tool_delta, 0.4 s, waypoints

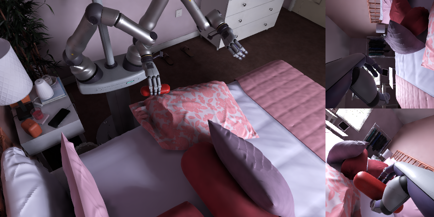R -44 908 895, 7 92 -38, 26 -38 -89, 53, tips 17 19 136, 26 88 138, 5 88 138, -15 88 134. L 414 794 1051, 76 58 -28, 16 25 96, 56, tips 17 -15 137, 26 -88 137, 5 -88 138, -15 -88 133. Camera 1264, 0 77 64, 100 1 0

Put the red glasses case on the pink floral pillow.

R643477512504519464485t501517497i499489499m500494499r500497499 L500500500500500500499t500500500i500500500r500501501
